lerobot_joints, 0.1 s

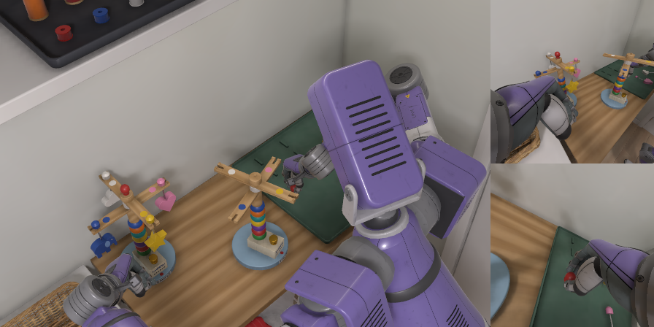R joints 119 57 -121 132 38 -81 113, 436 -216 72, 1 0 -100, 90 -43 1, 15, tips 16 31 124, 23 61 125, 6 62 125, -10 40 61. L joints 93 86 -58 98 126 -73 -9, 423 323 267, -25 -43 -87, -87 50 0, 0, tips 21 -44 81, 18 -47 124, 6 -44 74, -10 -40 66. Torso joints 461. Base. Camera -219 680 1344, 47 -50 -72, -77 -63 -6
{"right_j1.pos": 119.2, "right_j2.pos": 56.6, "right_j3.pos": -120.8, "right_j4.pos": 132.4, "right_j5.pos": 38.3, "right_j6.pos": -80.8, "right_j7.pos": 112.9, "right_grip.pos": 16, "right_thumb_x.pos": 15.8, "right_thumb_y.pos": 31.4, "right_thumb_z.pos": 123.9, "right_index_x.pos": 23.5, "right_index_y.pos": 61.4, "right_index_z.pos": 124.8, "right_middle_x.pos": 6.3, "right_middle_y.pos": 62.2, "right_middle_z.pos": 124.9, "right_ring_x.pos": -9.7, "right_ring_y.pos": 40.1, "right_ring_z.pos": 60.8, "left_j1.pos": 92.8, "left_j2.pos": 85.6, "left_j3.pos": -58.0, "left_j4.pos": 98.3, "left_j5.pos": 126.3, "left_j6.pos": -73.0, "left_j7.pos": -8.8, "left_grip.pos": 0, "left_thumb_x.pos": 21.0, "left_thumb_y.pos": -43.6, "left_thumb_z.pos": 80.6, "left_index_x.pos": 17.7, "left_index_y.pos": -47.3, "left_index_z.pos": 124.4, "left_middle_x.pos": 6.1, "left_middle_y.pos": -43.9, "left_middle_z.pos": 74.3, "left_ring_x.pos": -10.2, "left_ring_y.pos": -40.3, "left_ring_z.pos": 66.1, "t1.pos": 461.3, "forward.pos": 0.0, "left.pos": 0.0, "turn_left.pos": 0.0}

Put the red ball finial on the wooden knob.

{"right_j1.pos": 127.7, "right_j2.pos": 59.4, "right_j3.pos": -119.2, "right_j4.pos": 135.3, "right_j5.pos": 47.4, "right_j6.pos": -83.1, "right_j7.pos": 109.0, "right_grip.pos": 1, "right_thumb_x.pos": 16.8, "right_thumb_y.pos": 49.4, "right_thumb_z.pos": 117.9, "right_index_x.pos": 22.5, "right_index_y.pos": 52.4, "right_index_z.pos": 122.8, "right_middle_x.pos": 5.3, "right_middle_y.pos": 53.2, "right_middle_z.pos": 121.9, "right_ring_x.pos": -9.7, "right_ring_y.pos": 40.1, "right_ring_z.pos": 58.6, "left_j1.pos": 92.9, "left_j2.pos": 85.4, "left_j3.pos": -57.8, "left_j4.pos": 98.0, "left_j5.pos": 126.2, "left_j6.pos": -73.3, "left_j7.pos": -8.8, "left_grip.pos": 0, "left_thumb_x.pos": 21.0, "left_thumb_y.pos": -43.7, "left_thumb_z.pos": 80.7, "left_index_x.pos": 17.3, "left_index_y.pos": -48.0, "left_index_z.pos": 124.2, "left_middle_x.pos": 6.1, "left_middle_y.pos": -43.9, "left_middle_z.pos": 74.2, "left_ring_x.pos": -10.2, "left_ring_y.pos": -40.3, "left_ring_z.pos": 66.0, "t1.pos": 460.0, "forward.pos": -0.1, "left.pos": 0.0, "turn_left.pos": 0.0}
